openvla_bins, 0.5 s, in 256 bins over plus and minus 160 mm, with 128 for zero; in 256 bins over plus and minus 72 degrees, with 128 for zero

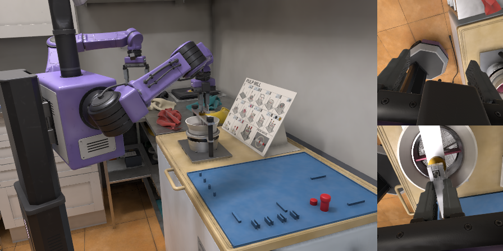R 66 -79 1338, 5 95 31, 96 -13 25, 15. L -255 -220 1547, 4 95 32, 99 0 -15, 94. Base. Camera 567, -5 -95 -32

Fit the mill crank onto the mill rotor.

128 128 128 128 128 128 76 128 128 128 128 128 128 255 128 128 128
